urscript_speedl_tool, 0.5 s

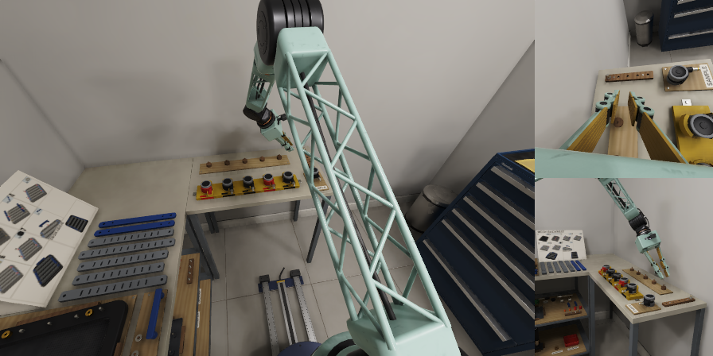R 123 659 981, 52 80 31, 9 30 -95, 23. Base. Camera 780, 0 68 74, 100 0 0

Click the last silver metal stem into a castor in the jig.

speedl(in_tool([0.109, -0.129, 0.135, -0.16, 0.23, -0.59]), a=5)
rq_move(222)
set_base([0.000, 0.000, 0.000])
